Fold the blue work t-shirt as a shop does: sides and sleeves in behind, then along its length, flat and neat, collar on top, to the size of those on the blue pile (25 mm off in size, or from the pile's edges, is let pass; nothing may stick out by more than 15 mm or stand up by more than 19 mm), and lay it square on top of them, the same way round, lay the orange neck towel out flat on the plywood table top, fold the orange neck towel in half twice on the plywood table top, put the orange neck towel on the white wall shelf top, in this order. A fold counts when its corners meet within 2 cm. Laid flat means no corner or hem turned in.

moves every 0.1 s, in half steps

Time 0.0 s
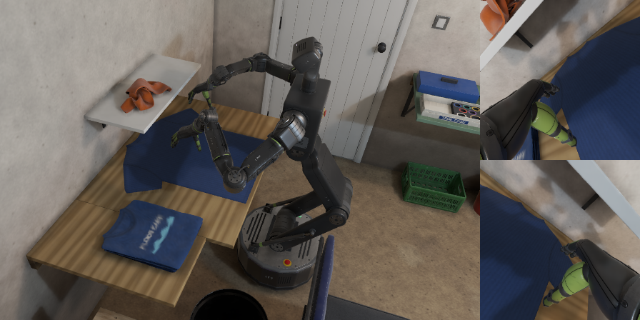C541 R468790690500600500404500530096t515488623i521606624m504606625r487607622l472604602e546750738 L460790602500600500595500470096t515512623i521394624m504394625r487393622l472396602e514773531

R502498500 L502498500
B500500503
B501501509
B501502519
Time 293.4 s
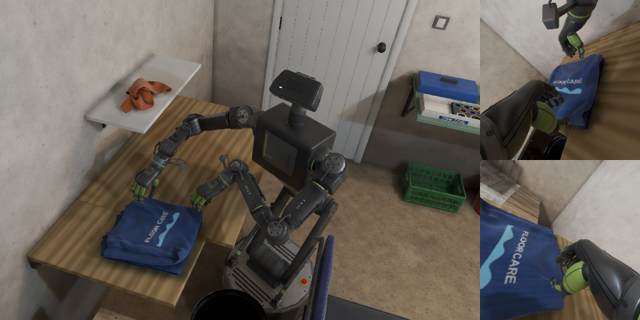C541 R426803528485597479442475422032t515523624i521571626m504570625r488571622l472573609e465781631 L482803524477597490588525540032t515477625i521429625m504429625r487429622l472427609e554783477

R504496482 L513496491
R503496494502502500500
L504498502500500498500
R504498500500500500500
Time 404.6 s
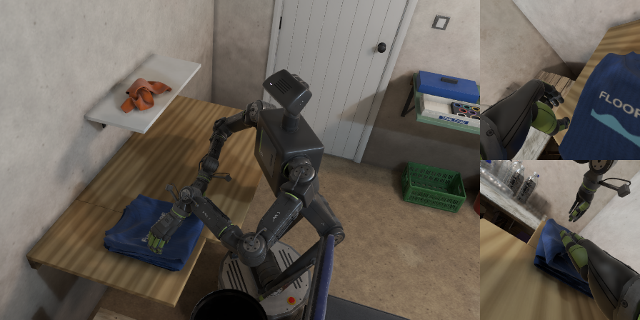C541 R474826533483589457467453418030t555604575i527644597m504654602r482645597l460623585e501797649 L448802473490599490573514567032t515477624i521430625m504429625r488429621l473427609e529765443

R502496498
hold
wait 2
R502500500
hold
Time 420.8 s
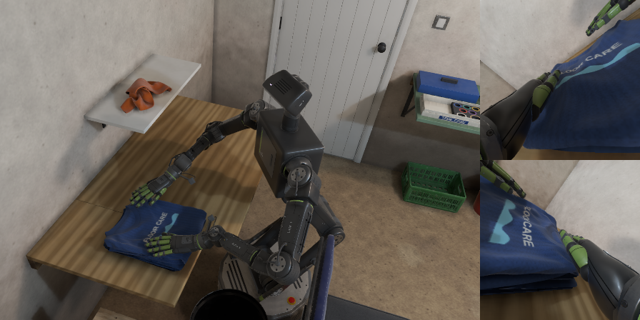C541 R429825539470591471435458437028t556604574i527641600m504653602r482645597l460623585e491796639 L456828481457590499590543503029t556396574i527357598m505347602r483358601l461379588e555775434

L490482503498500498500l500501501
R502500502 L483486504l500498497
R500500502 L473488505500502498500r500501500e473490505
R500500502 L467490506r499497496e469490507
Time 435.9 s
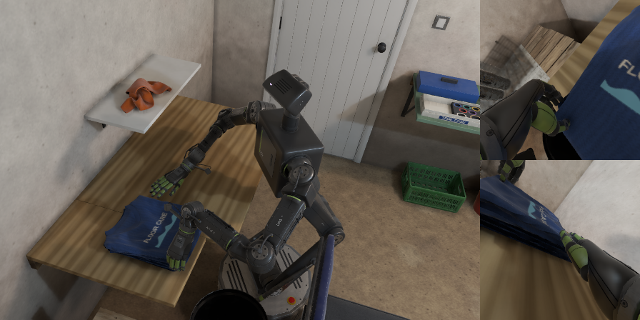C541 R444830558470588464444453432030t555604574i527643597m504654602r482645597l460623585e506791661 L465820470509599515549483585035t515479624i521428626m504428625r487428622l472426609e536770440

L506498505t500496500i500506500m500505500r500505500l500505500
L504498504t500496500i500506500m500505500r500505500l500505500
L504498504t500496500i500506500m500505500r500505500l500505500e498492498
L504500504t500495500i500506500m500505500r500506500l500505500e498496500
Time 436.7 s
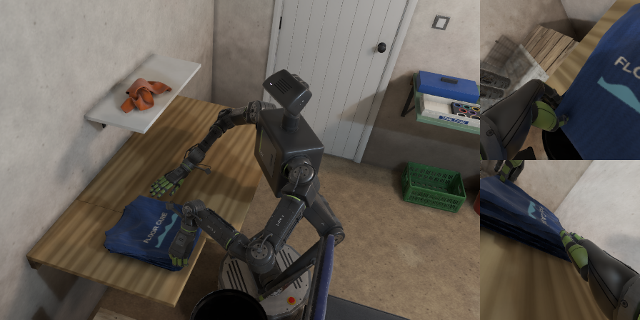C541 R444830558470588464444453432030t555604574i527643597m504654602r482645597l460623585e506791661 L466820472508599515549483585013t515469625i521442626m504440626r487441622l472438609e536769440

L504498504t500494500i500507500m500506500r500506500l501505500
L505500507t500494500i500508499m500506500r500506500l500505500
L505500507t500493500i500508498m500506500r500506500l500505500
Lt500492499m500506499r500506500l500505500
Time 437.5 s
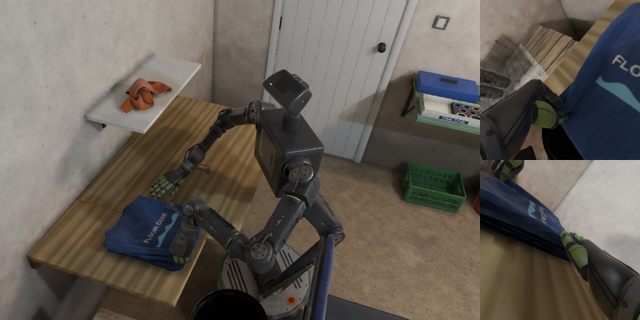C541 R444830558470588464444453432030t555604574i527643597m504654602r482645597l460623585e506791661 L467820473509599515549483585001t515465626i521449626m504448626r487453621l472451609e536770440

Lt507450471i497527486m501513493
hold
Lm501513493
hold
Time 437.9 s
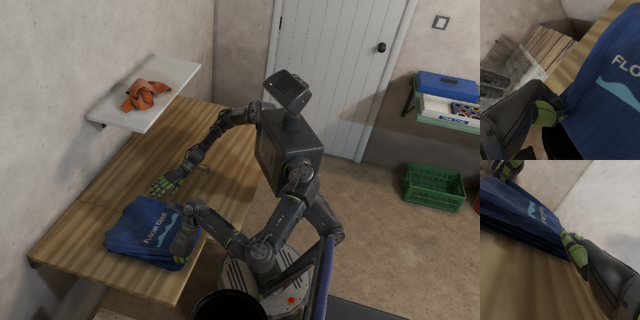C541 R444830558470588464444453432030t555604574i527643597m504654602r482645597l460623585e506791661 L467820473509599515549483585000t515463625i521449626m502449625r487453621l472451609e536770440

Li497528485
Lt507451471m503513493
hold
hold
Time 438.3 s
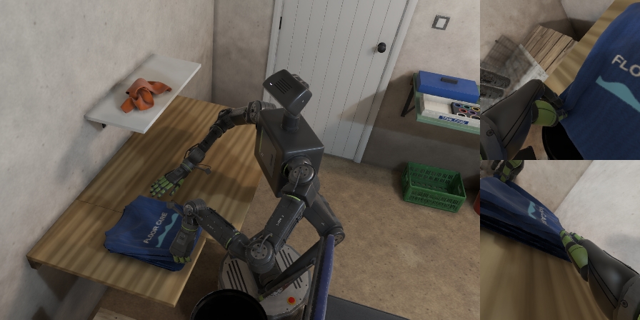C541 R444830558470588464444453432030t555604574i527643597m504654602r482645597l460623585e506791661 L467820473509599515549483585000t516462625i521447626m506449626r487453621l472451609e536770440

hold
Li496530484
L500498498
L500496498
L500494496
L499492494
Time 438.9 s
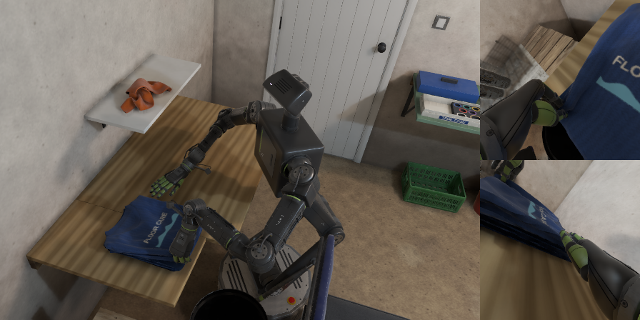C541 R444830558470588464444453432030t555604574i527643597m504654602r482645597l460623585e506791661 L467819473509599515549483585000t516462625i522448626m506449626r487453621l472451609e536769440

L499490494500498500500
L499492494
L499494494
L499496492
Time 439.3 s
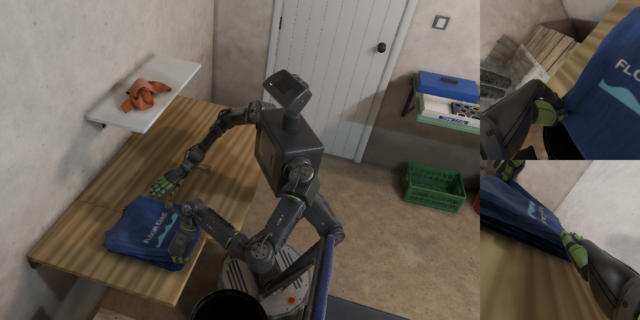C541 R444830558470588464444453432030t555604574i527643597m504654602r482645597l460623585e506791661 L466818471509599515549483586000t516462625i522448626m506449626r487453621l472451609e536769439

L499496490
L499498490
L497498490
L497498490
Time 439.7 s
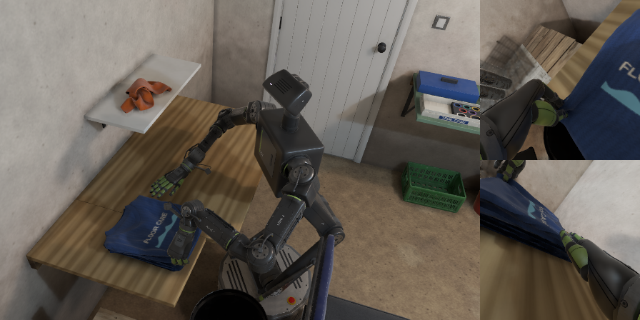C541 R444830558470588464444453432030t555604574i527643597m504654602r482645597l460623585e506791661 L465818469509599515549483586000t516462625i522448626m506449626r487453621l472451609e536768439

L497496492
L499498492
L499498494
L501498494
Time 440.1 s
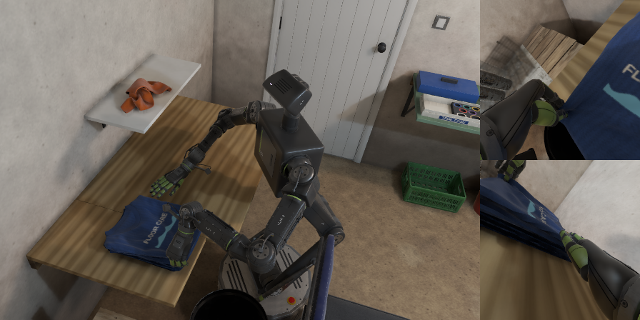C541 R444830558470588464444453432030t555604574i527643597m504654602r482645597l460623585e506791661 L464818467509599515549483586000t516462625i522448626m506449626r487453621l472451609e537768439

L500498498
hold
hold
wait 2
L500498496
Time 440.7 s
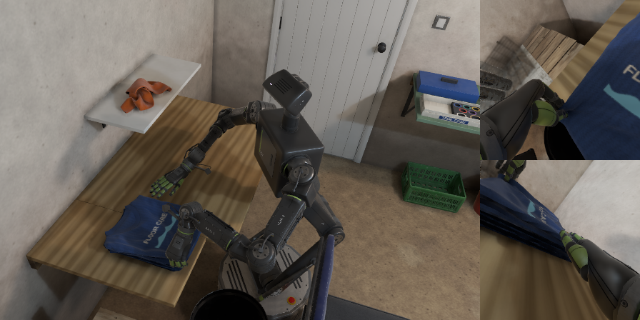C541 R444830558470588464444453432030t555604574i527643597m504654602r482645597l460623585e506791661 L464818467509599515549483586000t516462625i522448626m506449626r487453621l472452609e537768439

L499498492
L499498492
L499500492
hold
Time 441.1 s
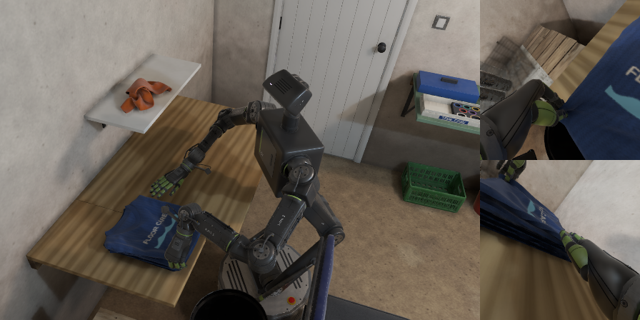C541 R444830558470588464444453432030t555604574i527643597m504654602r482645597l460623585e506791661 L463818465509599515549483586000t516462625i522448626m506449626r487453621l472452609e537768439

L502502498
L502504500
L502506502
hold
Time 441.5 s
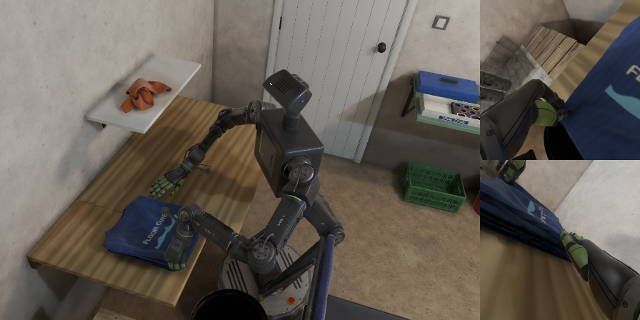C541 R444830558470588464444453432030t555604574i527643597m504654602r482645597l460623585e506791661 L463819465509599515549483586000t516462625i522448626m506449626r487453621l472452609e537768439

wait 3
L500500498t505457475i496526487m499511493r500498501l500498500
L500500496t501478489i498506497m498500497r500490501l498490501
L501500494t499505498i499490499m497487499r500479502l499483501
L499500494t498516500i499485500m499482500r500480500l500482500
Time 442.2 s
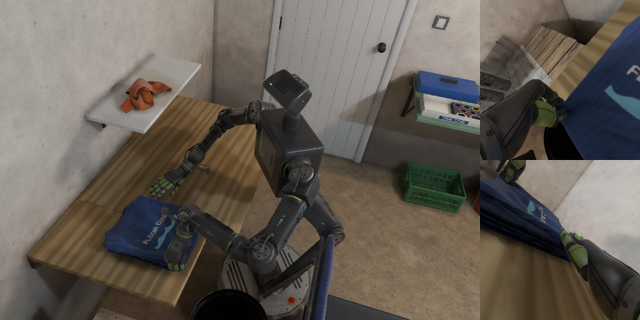C541 R444830558470588464444453432030t555604574i527643597m504654602r482645597l460623585e506791661 L463819465509599515549483586001t516461624i521444626m505444625r487443623l471443610e537768439

L499498494t499519500i500480499m498483500r501487499
L498498496t499515500i500488499m499491500r500494499l501492499
L498498496t500505500i500497499m499498500l501495499
L498498496t500500501r500499500
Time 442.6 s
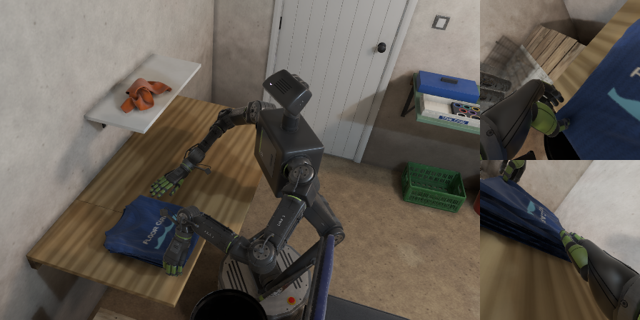C541 R444830558470588464444453432030t555604574i527643597m504654602r482645597l460623585e506791661 L462820464509599515549483586035t515479624i521428625m504428625r487430622l472429609e537768439

L498498496
L500500496t500498500
L500500496
hold
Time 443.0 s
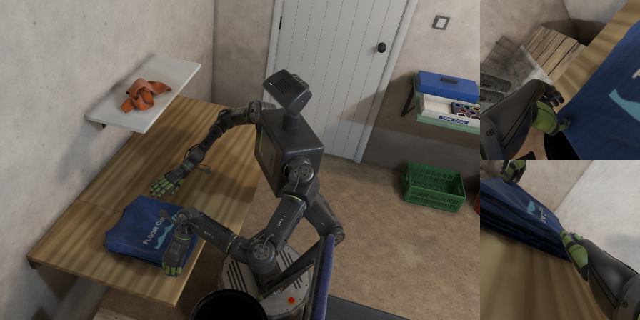C541 R444830558470588464444453432030t555604574i527643597m504654602r482645597l460623585e506791661 L462820463509599515549483586033t515477625i521430625m504429625r488429622l472427609e537768439

hold
hold
L502488500500502502500
L502476500
L502466500498504502500
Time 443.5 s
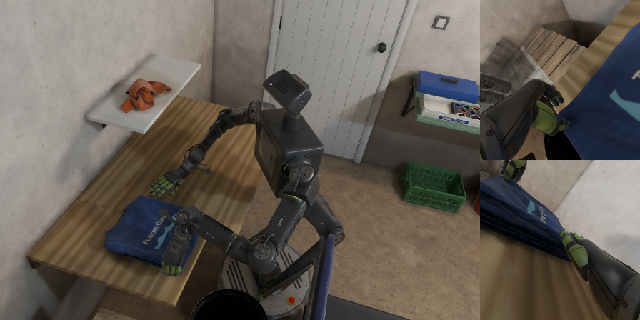C541 R444830558470588464444453432030t555604574i527643597m504654602r482645597l460623585e506791661 L462818463508599515550483585032t515477624i521430625m504429625r488429622l472427609e537768438

L502462500496504502500e499480494
L502462500496506504500e501478492
L502468500495510506500
L502474504493512505500
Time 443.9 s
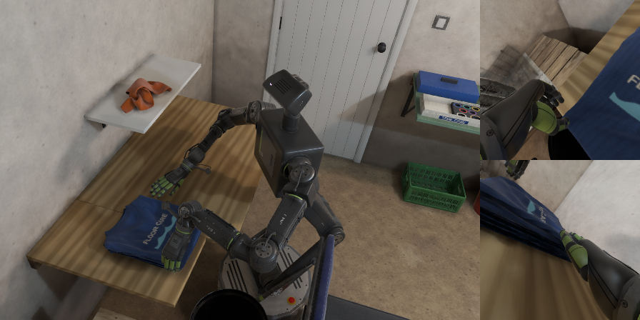C541 R444830558470588464444453432030t555604574i527643597m504654602r482645597l460623585e506791661 L462810462506599511554487583032t515477624i521430625m504429625r488429622l472427609e538764437

L500478504493514505500
L499480506493516507500
L499482508493514507500
L497484510491514507500
